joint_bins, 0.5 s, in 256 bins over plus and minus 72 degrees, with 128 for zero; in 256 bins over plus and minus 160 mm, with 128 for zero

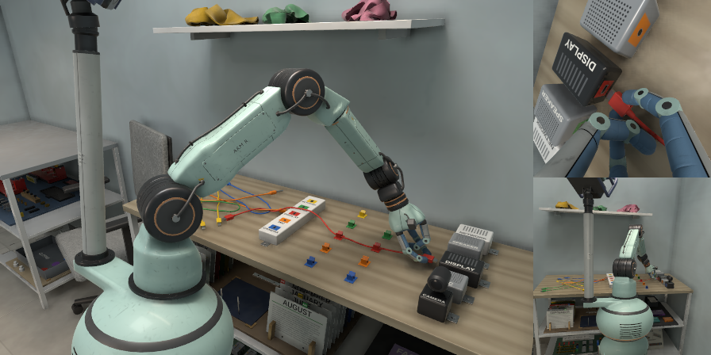R joints 28 42 89 -51 34 -78, 462 -406 31, -1 -56 -83, -4 83 -56, 23, tips 0 28 103, 16 0 145, -15 -1 145. Torso joints 228. Base. Camera -478 -604 622, 73 57 -37, 60 -80 -3

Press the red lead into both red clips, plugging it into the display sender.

130 129 127 129 127 125 16 128 128 128 128 128 128 128 128 128 128 128 128 128
